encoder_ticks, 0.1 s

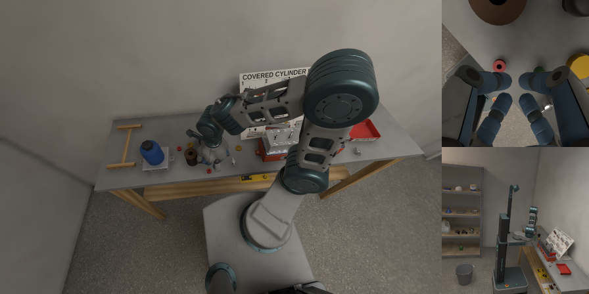R joints 49 -109 5 130 3 44 142, 329 124 73, 5 1 -100, 11 -99 0, 21, tips 0 -20 157, 19 0 158, 0 20 157, -19 0 158. Torso joints 589. Base. Head -10 58. Camera 7 151 696, 52 -9 -85, -17 -99 0
2604,806,2102,3524,2085,2544,3661,21,0,-20,157,19,0,158,0,20,157,-19,0,158,589,0,0,2048,1935,2709

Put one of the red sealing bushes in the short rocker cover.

2583,817,2137,3512,2064,2533,3655,30,0,-25,157,25,0,158,0,25,157,-25,0,157,589,0,0,2048,1935,2709
